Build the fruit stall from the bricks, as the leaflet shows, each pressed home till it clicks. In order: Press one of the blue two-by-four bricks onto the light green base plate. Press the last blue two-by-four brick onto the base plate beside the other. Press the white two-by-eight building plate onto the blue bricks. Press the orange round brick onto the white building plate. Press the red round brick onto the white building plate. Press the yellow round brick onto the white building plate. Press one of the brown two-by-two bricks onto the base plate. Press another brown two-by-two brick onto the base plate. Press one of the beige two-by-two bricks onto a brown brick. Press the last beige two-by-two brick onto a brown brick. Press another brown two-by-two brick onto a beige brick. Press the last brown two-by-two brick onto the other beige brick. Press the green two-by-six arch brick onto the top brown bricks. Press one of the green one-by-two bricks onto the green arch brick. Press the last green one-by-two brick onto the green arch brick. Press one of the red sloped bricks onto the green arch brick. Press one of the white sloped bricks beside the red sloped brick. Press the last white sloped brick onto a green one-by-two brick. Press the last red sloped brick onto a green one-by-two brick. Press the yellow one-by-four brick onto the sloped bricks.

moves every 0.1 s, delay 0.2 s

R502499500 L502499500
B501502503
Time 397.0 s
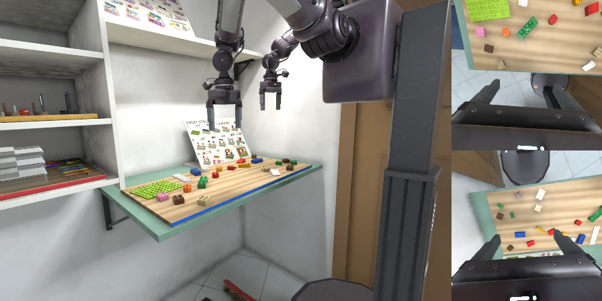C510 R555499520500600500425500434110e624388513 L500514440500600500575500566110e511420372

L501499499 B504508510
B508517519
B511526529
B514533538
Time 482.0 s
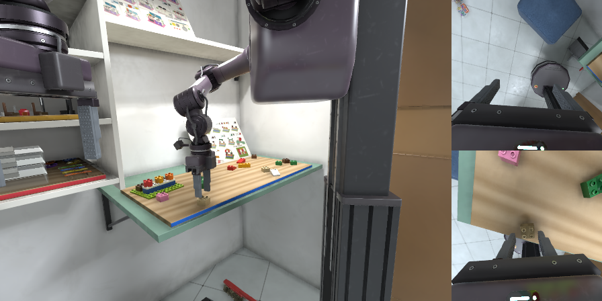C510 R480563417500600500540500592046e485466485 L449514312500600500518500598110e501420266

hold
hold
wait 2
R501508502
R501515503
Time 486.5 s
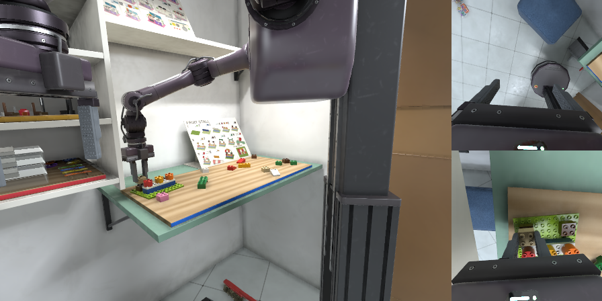C510 R417561451500600500561500579031e479460478 L449514312500600500518500598110e501420265

R501504500
R502504500
R502504501
R502507501
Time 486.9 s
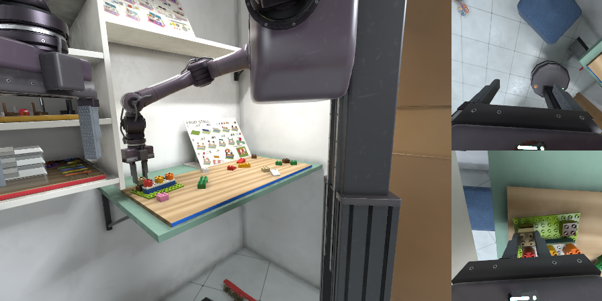C510 R416562451501600500562500579031e478461476 L449514312500600500518500598110e501420265

R502510501
R502511501
hold
R502511501
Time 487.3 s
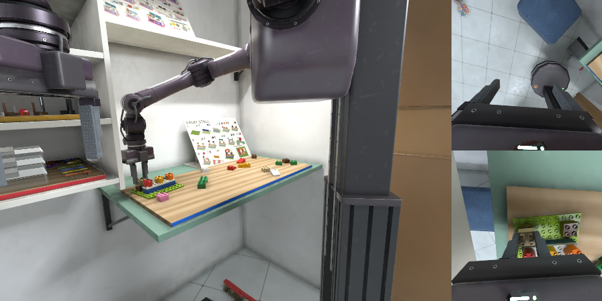C510 R417563451500600500562499579031e478461475 L450514312500600500518500598110e501420265

hold
R502510501
R502506501
R502501502
R503501502
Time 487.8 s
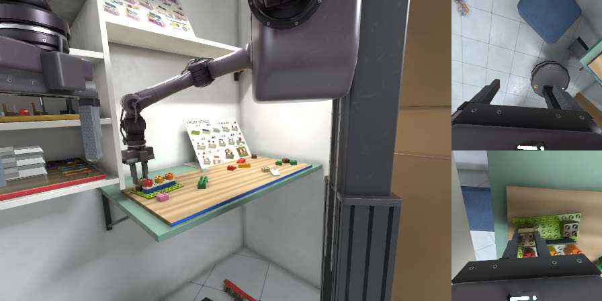C510 R416563451501600501562499579031e478461475 L450514312500600500518500598110e501419266

R503499502500501500500
R504500503
hold
R502505501
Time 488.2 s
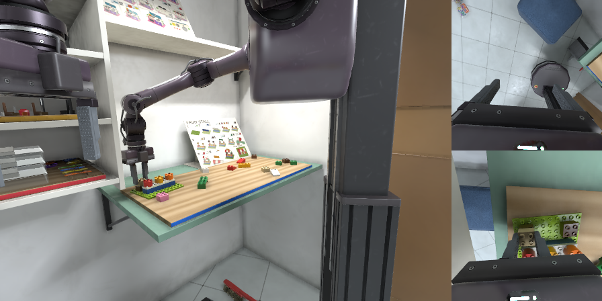C510 R417563451501600500562500578031e478461477 L449514312500600500518500598110e501420266

R501509500
R501509500
R501507500
hold
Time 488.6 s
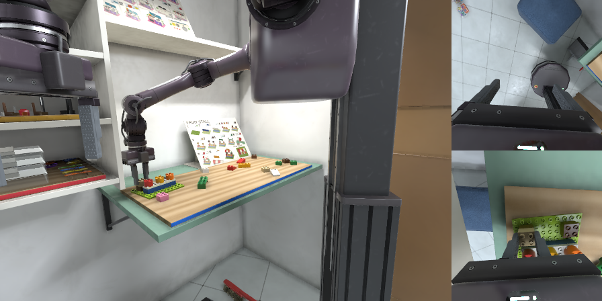C510 R417564452500600500562500578031e478462476 L450514312500600500518500598110e501420266

R501507500
hold
R501503500
R501500500500500500510
hold
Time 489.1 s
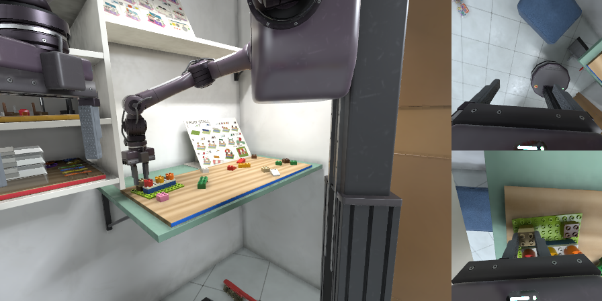C510 R417564452500600500562500578031e478462476 L449514312500600500518500598110e501420266

hold
hold
R501497500
R502487500
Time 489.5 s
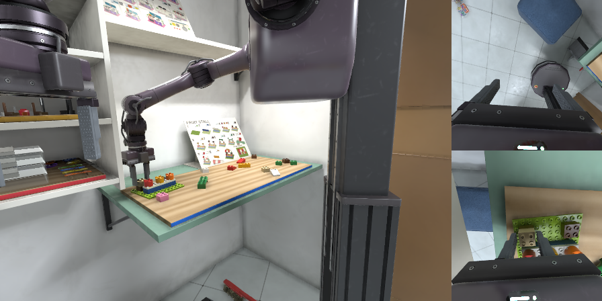C510 R417564451500600500562500578041e478462476 L449514312500600500518500598110e501420265

R504477502500500500505
R514475511500502500500
R527480521499504500500
R540490529499506500500
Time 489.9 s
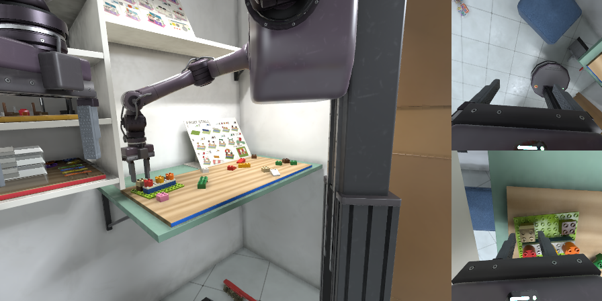C510 R417559451501600500562499578046e479459478 L449514312500600500518500598110e501420265

R548498533500508500500
R551501534500508500500e538496537
R552502533500508500500
R552502530500508500500
